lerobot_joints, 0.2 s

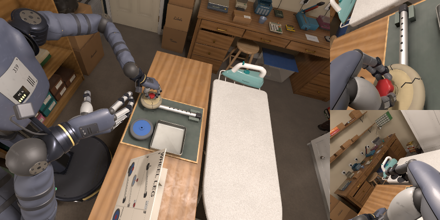R joints 40 27 -7 136 -113 76 -96, 439 -60 491, -2 96 -27, 100 4 7, 96, tips 15 -12 123, 21 106 124, 4 106 125, -13 107 122, -28 104 102. L joints 61 54 -81 110 32 -74 84, 543 248 109, 0 -2 -100, -95 -32 1, 25, tips 16 -29 123, 24 -65 125, 5 -72 125, -11 -43 56, -22 -42 51. Torso joints 797. Camera 576 -346 888, 5 55 -83, 99 8 11
{"right_j1.pos": 39.7, "right_j2.pos": 27.1, "right_j3.pos": -6.6, "right_j4.pos": 135.5, "right_j5.pos": -112.9, "right_j6.pos": 75.7, "right_j7.pos": -96.0, "right_grip.pos": 100, "right_thumb_x.pos": 14.9, "right_thumb_y.pos": -12.0, "right_thumb_z.pos": 123.1, "right_index_x.pos": 21.1, "right_index_y.pos": 105.6, "right_index_z.pos": 124.2, "right_middle_x.pos": 3.9, "right_middle_y.pos": 106.3, "right_middle_z.pos": 125.3, "right_ring_x.pos": -12.5, "right_ring_y.pos": 106.7, "right_ring_z.pos": 121.6, "right_little_x.pos": -28.1, "right_little_y.pos": 104.3, "right_little_z.pos": 102.2, "left_j1.pos": 60.5, "left_j2.pos": 53.8, "left_j3.pos": -81.3, "left_j4.pos": 110.3, "left_j5.pos": 31.8, "left_j6.pos": -73.6, "left_j7.pos": 83.8, "left_grip.pos": 26, "left_thumb_x.pos": 16.4, "left_thumb_y.pos": -28.6, "left_thumb_z.pos": 123.3, "left_index_x.pos": 23.9, "left_index_y.pos": -65.1, "left_index_z.pos": 124.6, "left_middle_x.pos": 4.8, "left_middle_y.pos": -71.9, "left_middle_z.pos": 125.3, "left_ring_x.pos": -10.6, "left_ring_y.pos": -42.6, "left_ring_z.pos": 56.0, "left_little_x.pos": -22.0, "left_little_y.pos": -41.6, "left_little_z.pos": 51.1, "t1.pos": 796.7}

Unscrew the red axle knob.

{"right_j1.pos": 39.7, "right_j2.pos": 27.1, "right_j3.pos": -6.7, "right_j4.pos": 135.6, "right_j5.pos": -113.1, "right_j6.pos": 75.7, "right_j7.pos": -95.9, "right_grip.pos": 100, "right_thumb_x.pos": 14.9, "right_thumb_y.pos": -12.0, "right_thumb_z.pos": 123.1, "right_index_x.pos": 21.1, "right_index_y.pos": 105.6, "right_index_z.pos": 124.3, "right_middle_x.pos": 3.9, "right_middle_y.pos": 106.3, "right_middle_z.pos": 125.3, "right_ring_x.pos": -12.6, "right_ring_y.pos": 106.7, "right_ring_z.pos": 121.6, "right_little_x.pos": -28.2, "right_little_y.pos": 104.3, "right_little_z.pos": 102.2, "left_j1.pos": 59.0, "left_j2.pos": 44.9, "left_j3.pos": -78.1, "left_j4.pos": 105.8, "left_j5.pos": 30.8, "left_j6.pos": -95.2, "left_j7.pos": 104.4, "left_grip.pos": 11, "left_thumb_x.pos": 17.9, "left_thumb_y.pos": -55.7, "left_thumb_z.pos": 112.6, "left_index_x.pos": 22.0, "left_index_y.pos": -53.8, "left_index_z.pos": 121.2, "left_middle_x.pos": 5.0, "left_middle_y.pos": -51.7, "left_middle_z.pos": 117.2, "left_ring_x.pos": -10.8, "left_ring_y.pos": -42.8, "left_ring_z.pos": 55.7, "left_little_x.pos": -21.2, "left_little_y.pos": -40.8, "left_little_z.pos": 51.8, "t1.pos": 796.9}
